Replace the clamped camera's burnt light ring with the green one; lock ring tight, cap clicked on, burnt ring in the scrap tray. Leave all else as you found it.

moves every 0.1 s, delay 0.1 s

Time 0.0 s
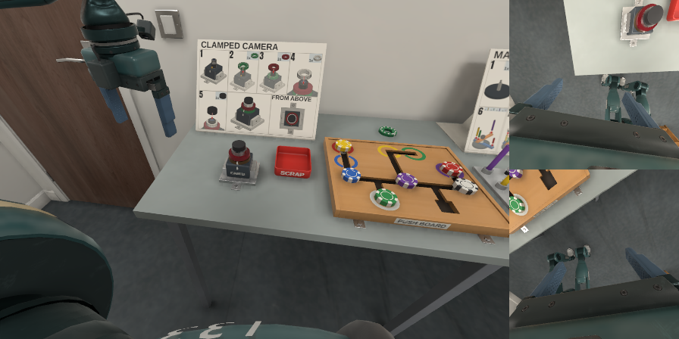C541 R611550278500600500591500458110e619498203 L449553343500600501591500459110e391505294 E525541

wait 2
R502500499
R504499497501500500500
R506498495
R508498493502499500500e500502490
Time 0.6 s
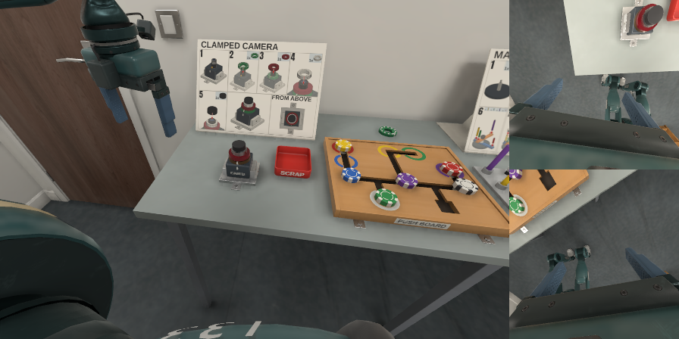C541 R612550278500600501591500458110e619499202 L449553343500600501591500459110e391505294 E525541

R511497491e500502486
R512497489502499500500e501505485
R514498487503499500500e501508482
R514499486503499500500e501510481
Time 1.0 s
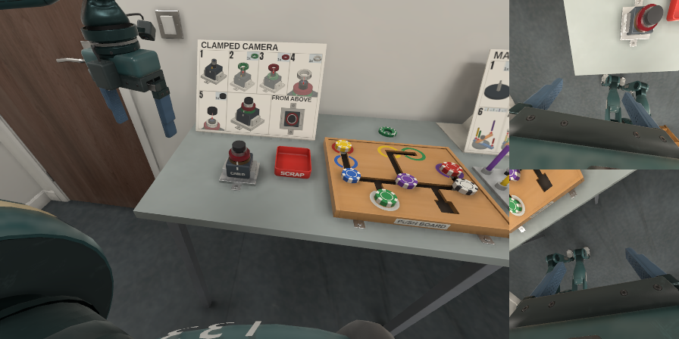C541 R618549273500600504592502460110e620501197 L449554343500600501591500459110e391505294 E525541

R514500485503498500500e502513481
R514501485504497501500e502515480
R513503485504496501500e502517479
R512505485504495501500e503521481
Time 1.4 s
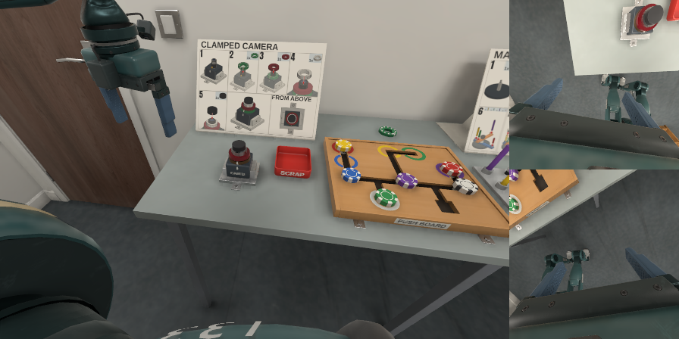C541 R623548267499600509593504463110e620506188 L449553343500600501591500459110e391505294 E525541

R510507487505493502500e503523482
R508509489505492502500e503525484
R506510492505491502500e504527488
R503512496506489502500e505531492
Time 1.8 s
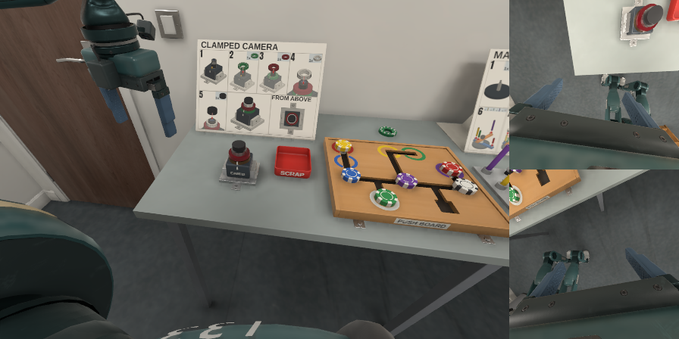C541 R628552261495598518596510474110e622517180 L449553343500600501591500459110e391505294 E525541

R499513501506487502500e505530495
R496513505506486501500e506531501
R493512509506484500500e507530506
R489511514507482500500e507530511
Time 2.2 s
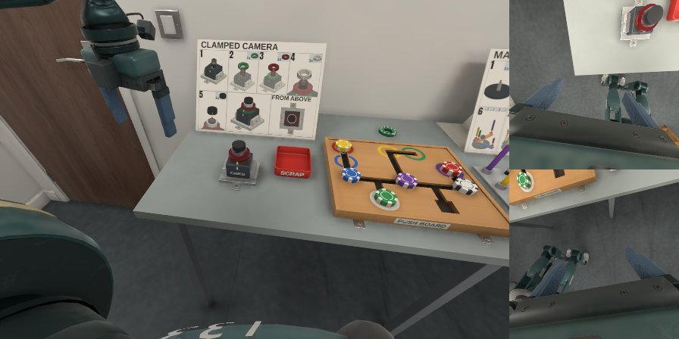C541 R627557262488596525599514496110e624531178 L449553343500600501591500459110e391505294 E525541

R486509518507480499500e507528517 Le500500500
R483507521507479498500e508525522
R480503525507478496500e508520527
R478501526505480497500e507516529
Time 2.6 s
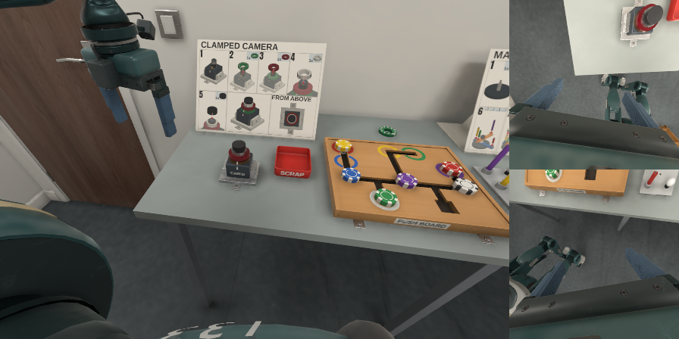C541 R622561269482594530597511524110e627543186 L449553343500600501591500459110e391505294 E525541

R475499527504483499500e506512534
R472499526501486501500e505507535
R471498524499490503500e504501536
R471496523497493503500e503495534
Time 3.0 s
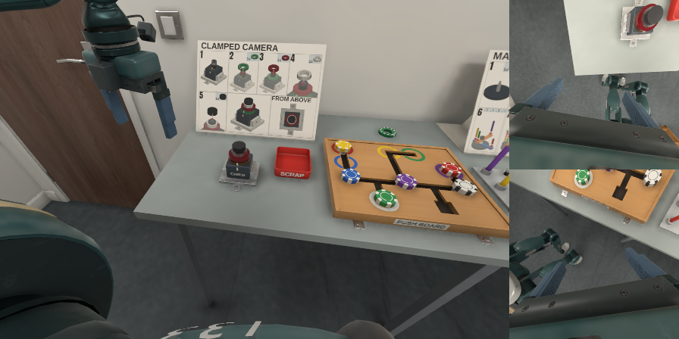C541 R611562281475592529587508549110e630549200 L449554343500600501591500459110e391505295 E525541

R471495521496494502500e501490535
R471494519495494500500e500486533
R473494516495494498500e499483530
R475493514495494496500e497481530 Le500502500
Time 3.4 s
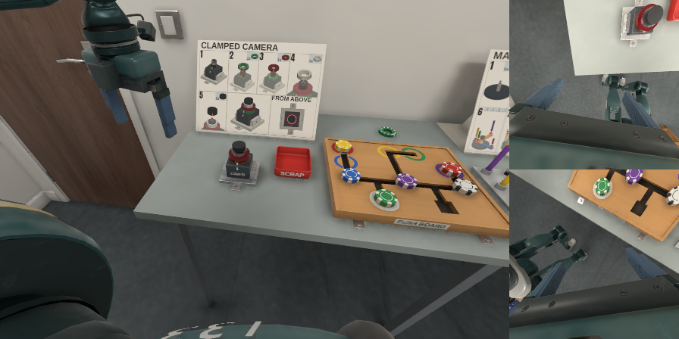C541 R597559291471594519580513558110e631545216 L449554343500600501591500459110e391505295 E525541

R479492511495496495500e495479527 Le500499500
R481492509495497494500e494476524
R484493508495497493500e493477522
R486493507496498492500e492477520
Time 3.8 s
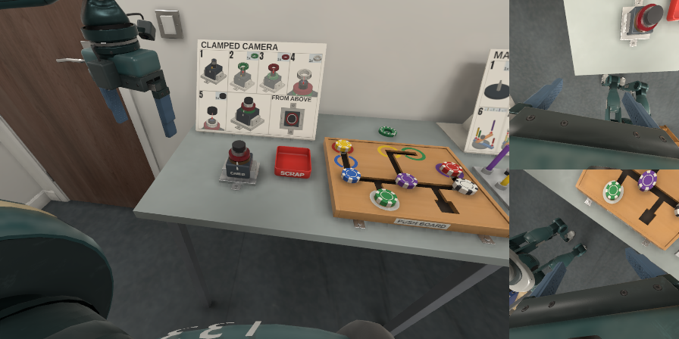C541 R588555296478597509577512562110e629535228 L449553343500600501591500459110e391505294 E525541

R489493505497499492500e492477515
R491493504497499493500e492477512
R493494503497500493500e492479510
R495495502497500493500e493483508
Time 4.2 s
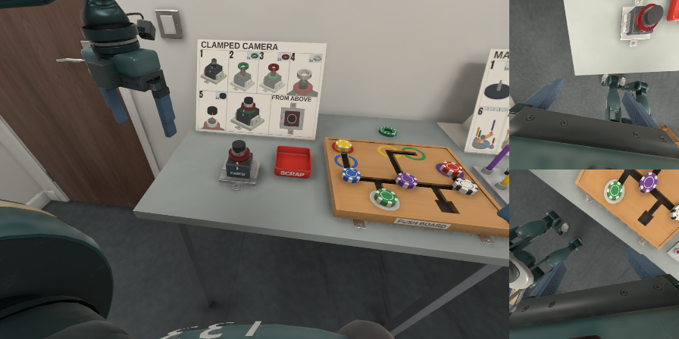C541 R583553298488599504577507563110e626525235 L449553343500600501591500459110e391505294 E525541

R497496502498501494500e493485507
R498496502499501495500e494486504
R498496501499500496500e495489503
R499497500499500497500e497493502
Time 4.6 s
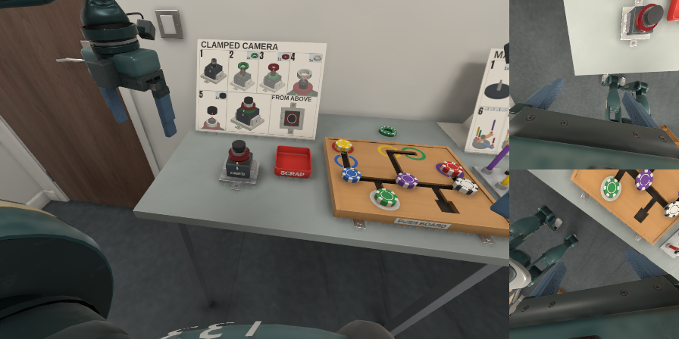C541 R582550299498600501578501562110e622518238 L449553343500600501591500459110e391505294 E525541

Re498495501
hold
hold
hold
B500499503
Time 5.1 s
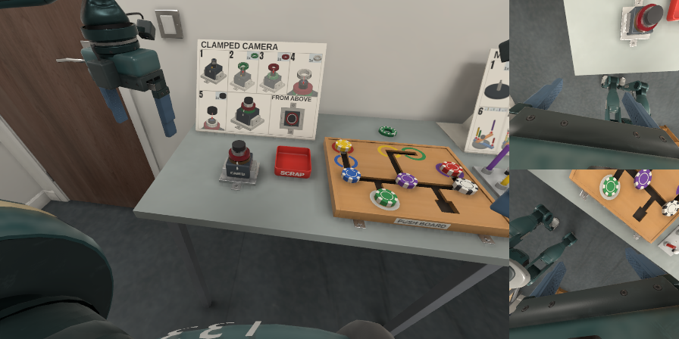C541 R581550299500600500578500562110e621515239 L449553343500600501591500459110e391505294 E525541

B501498509
B501496518
B502494527
B503493536
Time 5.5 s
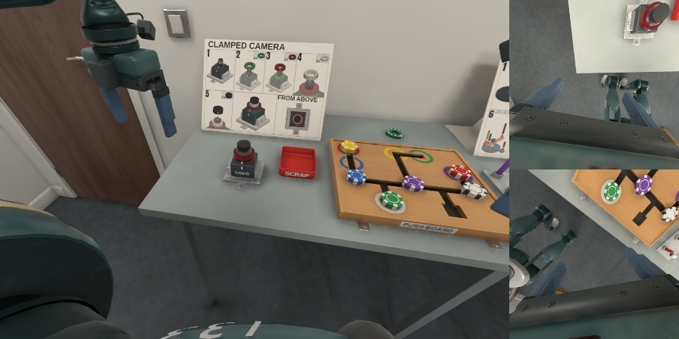C541 R581550299500600500578500562110e621515237 L449553343500600501591500459110e392505296 E525541

B504491543
B504489550
B504488557
B505487564
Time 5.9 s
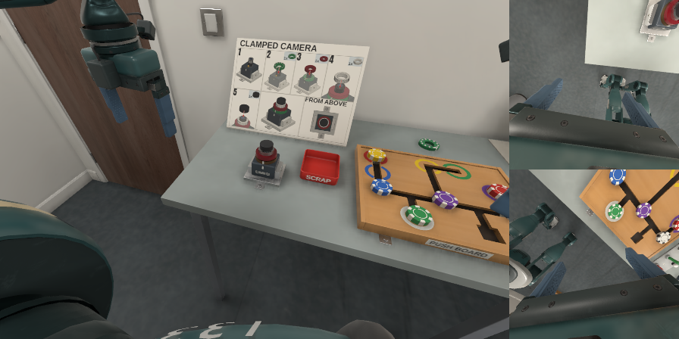C541 R581550299500600500578500562110e621515236 L449553343500600501591500459110e392505297 E525541

B506486568
B506485572
B506484575
B507483579
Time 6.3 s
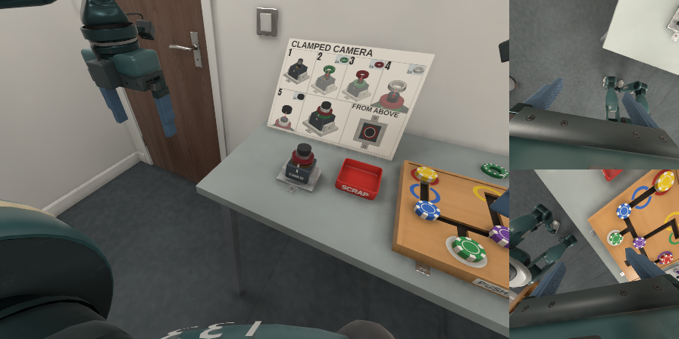C541 R581550299500600500578500562110e621515235 L449553343500600501591500459110e392505297 E525541

B507483581
B507484580
B507484581
B507484578
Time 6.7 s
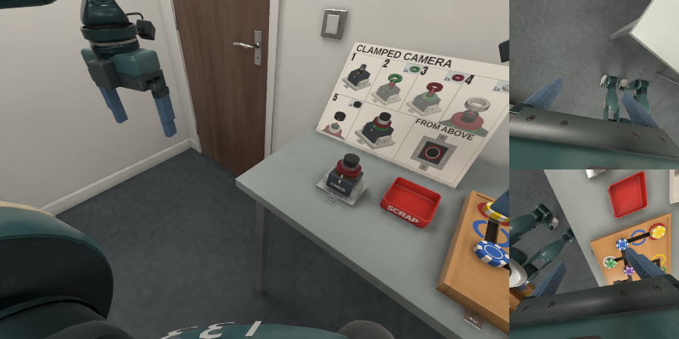C541 R581550299500600500578500562110e621516235 L449553343500600501591500459110e392505298 E525541

B506484577
B506484574
B506485569
B505486566
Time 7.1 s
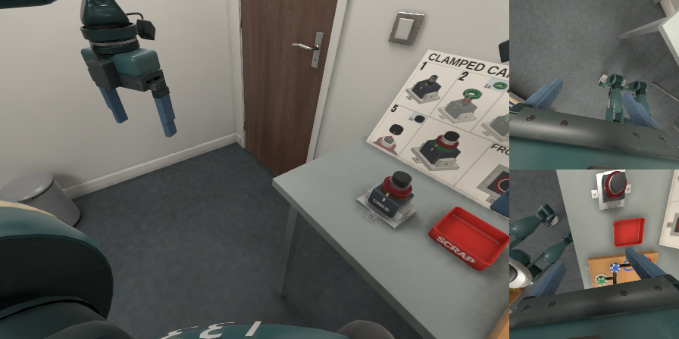C541 R581550299500600500578500562110e621516236 L449553343500600501591500459110e392505297 E525541

B505488560
B504489553
B504490546
B503492538
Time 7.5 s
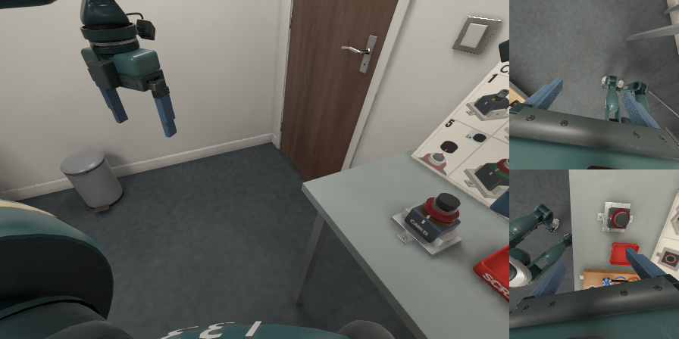C541 R581550299500600500578500562110e621515237 L449553343500600501591500459110e392505296 E525541

B502494530
B501495523
B501497514
hold
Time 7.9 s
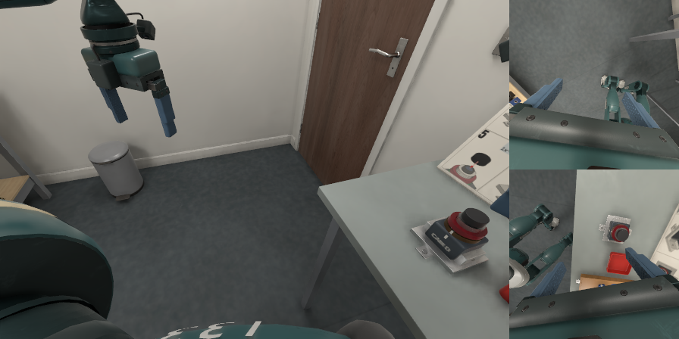C541 R581550299500600500578500562110e621515238 L449553343500600501591500459110e391505295 E525541

hold
hold
hold
hold
hold
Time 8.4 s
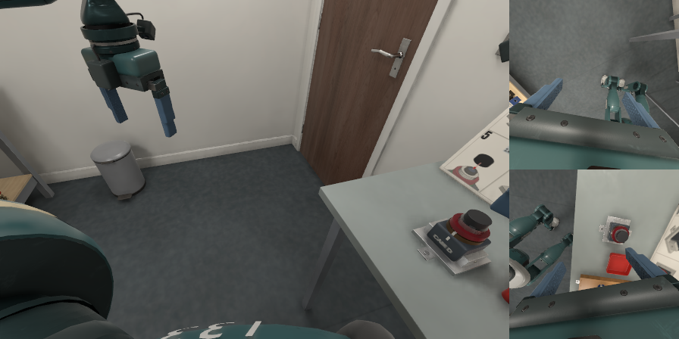C541 R581550299500600500578500562110e621515239 L449553343500600501591500459110e391505294 E525541

E493500
E471499
E440497
E407495
E379494
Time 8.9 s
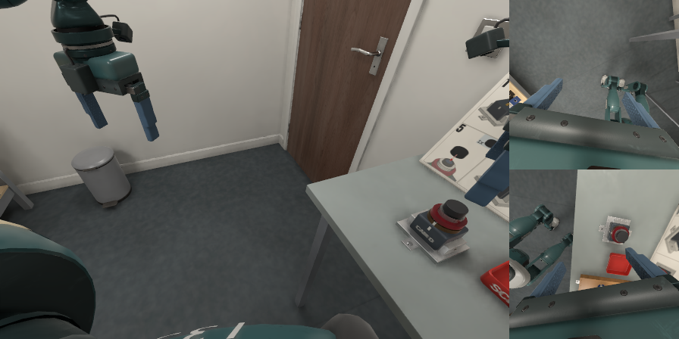C541 R574550307500600500571500570110e620516252 L437553337500600501595500469110e385505283 E519541

E362494
E358494
E368494
E390495
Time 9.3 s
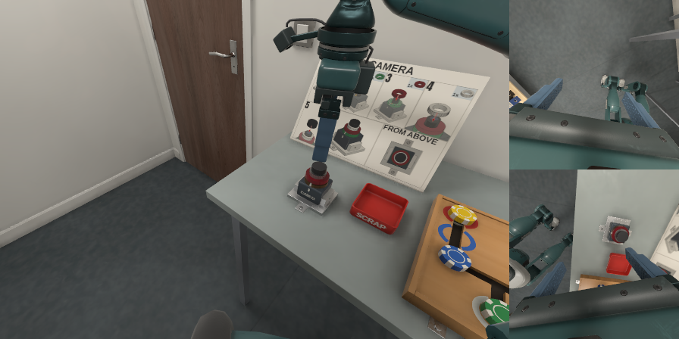C540 R521551334500600500523500597110e589516312 L389554287500600500597500524110e374506213 E487539

E422496
hold
hold
hold
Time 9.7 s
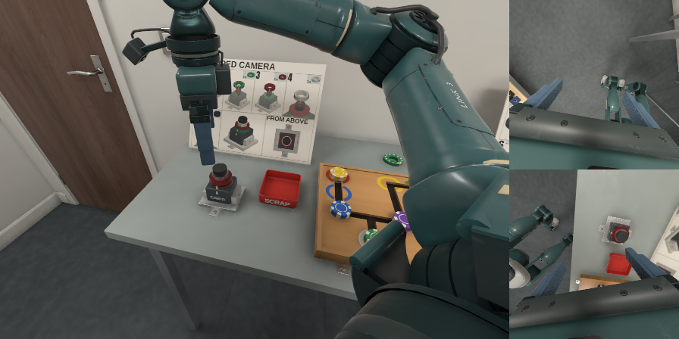C539 R478551334500600500484500599110e550517340 L375554239499600500580500560110e390506165 E464538

hold
hold
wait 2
R499506506500505500460
R499513513500510500460
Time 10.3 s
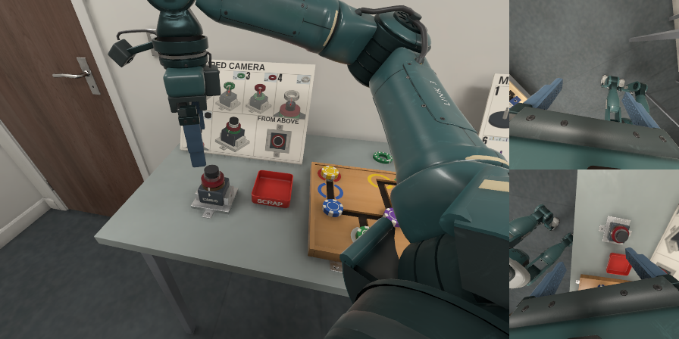C538 R476551333500600500482500598110e548517341 L375554237499600500579500561110e391506163 E463538

R499520521500516500460
R498525526500520500500
R497528529500522500500
R498527528501522500460
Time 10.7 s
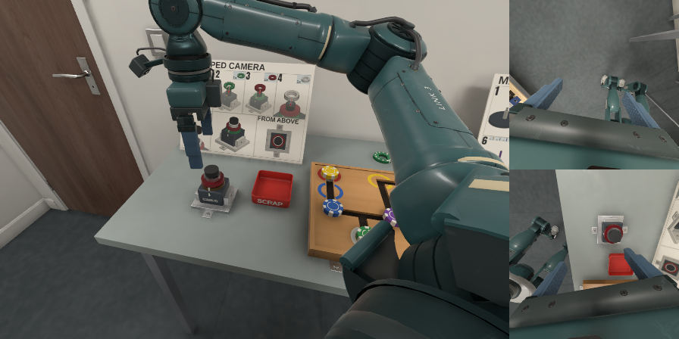C538 R475558340500600500500500600105e548520342 L375554237499600500579500561110e391506163 E463538

R498523524501519500465
R498519519500515500500
R499514514500512500500
R499510510501508500500e500500500
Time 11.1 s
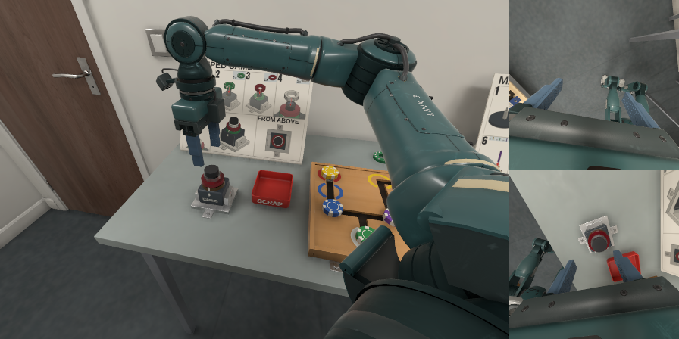C538 R474570352500600500533500594064e548525343 L375554237499600500579500561110e391506163 E463538

hold
R500500501
hold
R500500500
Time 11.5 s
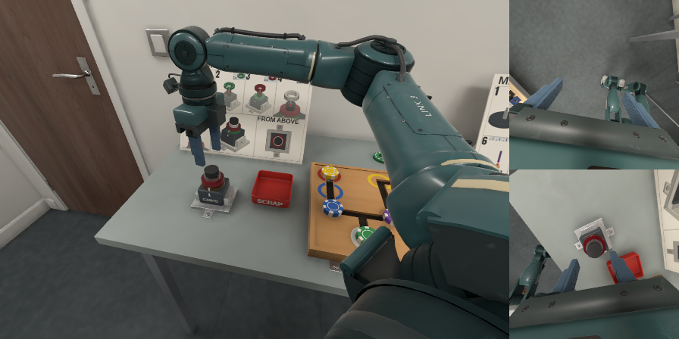C538 R474572355500600500540500592056e547525343 L375554237499600500579500561110e391506163 E463538

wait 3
R500507500500504500500
R500514501500509500500
R500518501500513500500
R500520500500516501500
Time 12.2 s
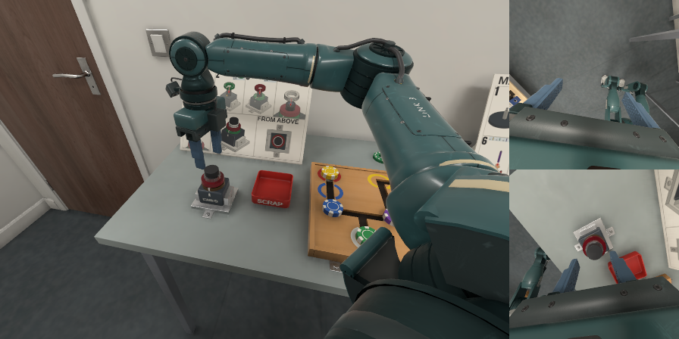C538 R474575355500600500545500589056e548526343 L375554237499600500579500561110e391506163 E463538

R500518500500516500500
R500513500500513500500
R499508500500509500500
R500505500500506500500
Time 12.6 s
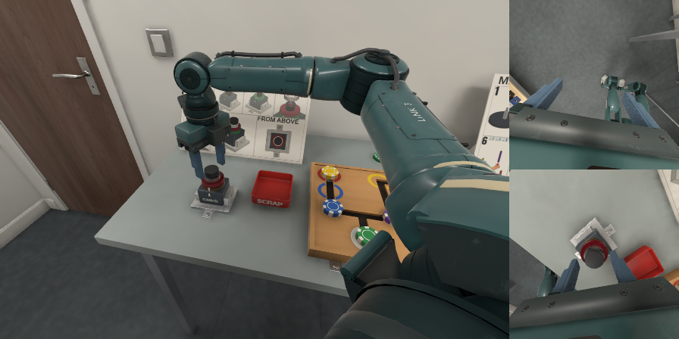C538 R474583355500600500564500576056e548529344 L375554237499600500579500561110e391506163 E463538

R500502500500503500500
R500501500
hold
R500500500500500500467
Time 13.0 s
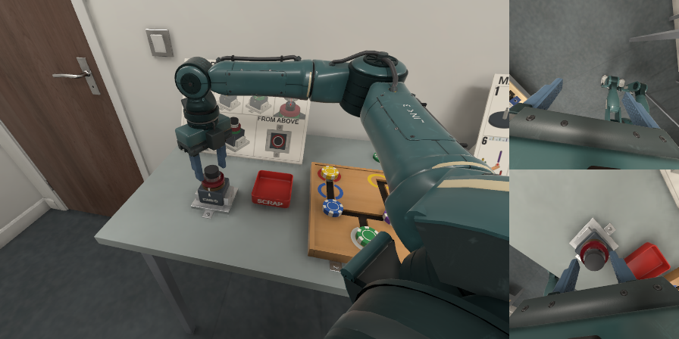C538 R474584355500600500569500573056e548530344 L375554237499600500579500561110e391506163 E463538

hold
hold
hold
hold
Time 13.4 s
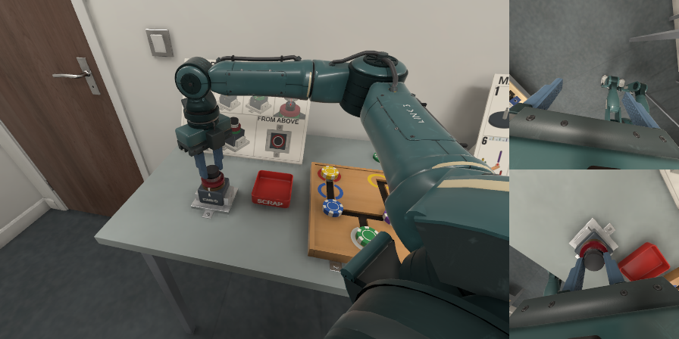C538 R474584355500600500569500573035e548530344 L375554237499600500579500561110e391506163 E463538

hold
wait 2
R499490500
R497480500500501501500
R490479500500506501500
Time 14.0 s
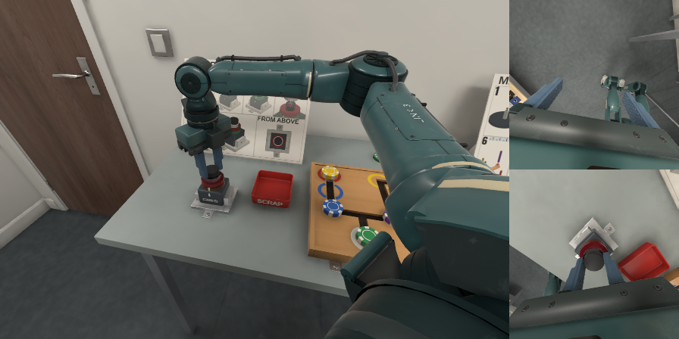C539 R474583355500600500569500573034e548530344 L375554236499600500579500561110e391506163 E463538

R480488500500511500500e479490499
R467496501500517499500
R459501501500522500500
R459507500500524500500
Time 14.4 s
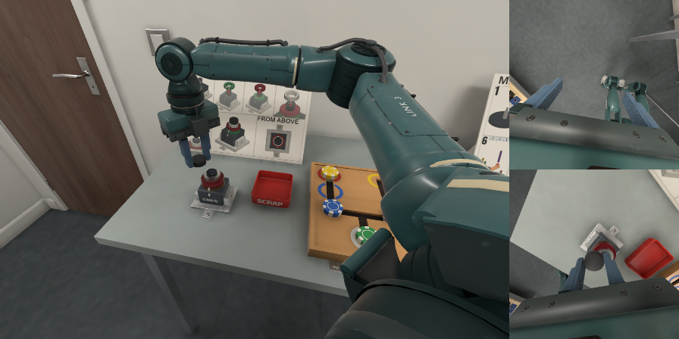C538 R465576355500600500580500560034e538526343 L375554237499600500579500561110e391506163 E463538

R461510500501524501500
R467516500501524501500
R474522500501524500500
R483531501500525500500e482511496
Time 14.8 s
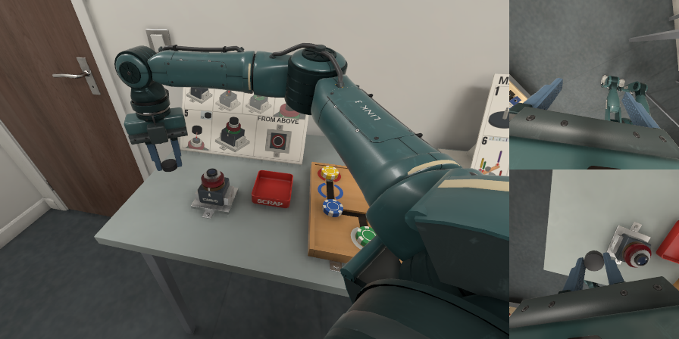C538 R448581355500600500596500528034e522528341 L375554237499600500579500561110e391506163 E463538

R491537501500524501500e491513499
R497538500500522501500
R500535499501519500500
R500526500501513500500
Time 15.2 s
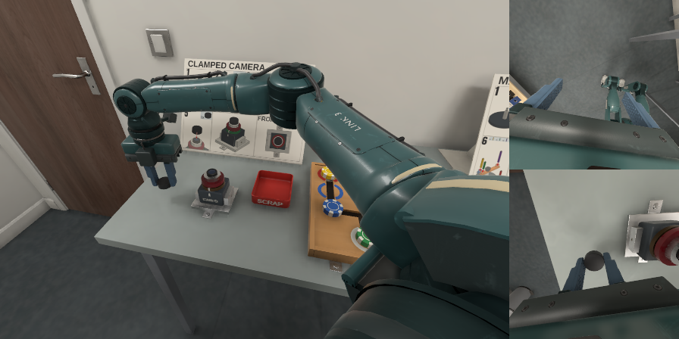C538 R443596356500600499600500492034e516534340 L375554237499600500579500561110e391506163 E463538

R500519500500509500500
R500513500
R500510500500501500522
R500505500
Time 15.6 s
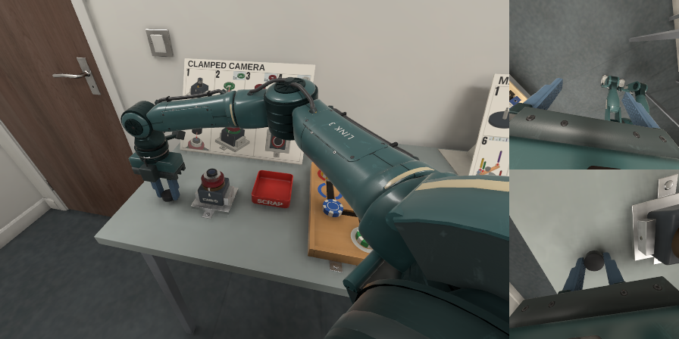C538 R443605356500600500597500477034e515538340 L375554237499600500579500561110e391506163 E463538

R501502500
hold
hold
hold
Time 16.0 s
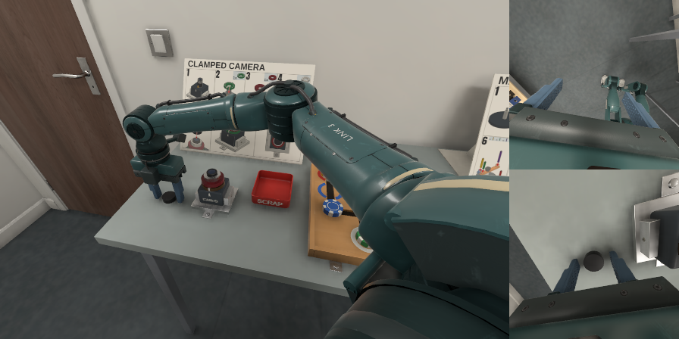C538 R443607356500600500597500477056e515539340 L375554237499600500579500561110e391506163 E463538

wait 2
R500492500500504500500
R500483500500508500500
R500473500500512500500e501483499
R500466500500516500500
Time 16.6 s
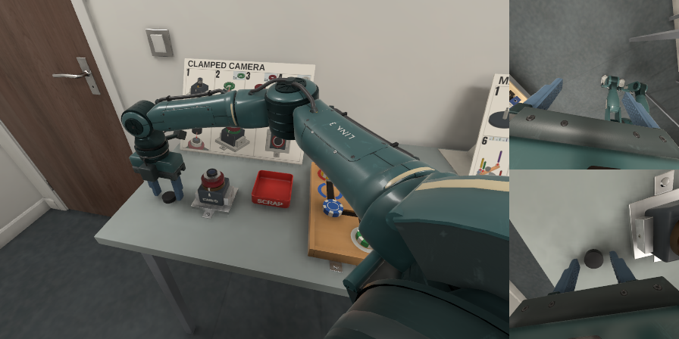C538 R444603356500600500596500471056e516538340 L375554237499600500579500561110e391506163 E463538

R501465500500517500500
R504467500500517500500
R509472500500517500500
R514476500500517500500
